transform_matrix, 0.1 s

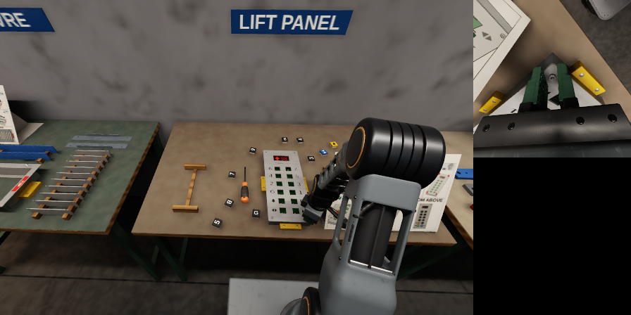R 409 -88 52, 1 0 -100, -83 56 -1, 17. Base. Camera 21 170 758, 70 3 -72, 4 -100 0
matrix: -0.558 -0.830 0.007 0.409 -0.830 0.558 -0.005 -0.088 0.000 -0.008 -1.000 0.052; gripper: 0.017
base: 0.000 0.000 0.000

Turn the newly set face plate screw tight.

matrix: -0.174 -0.985 0.007 0.410 -0.985 0.174 -0.002 -0.088 0.001 -0.007 -1.000 0.052; gripper: 0.018
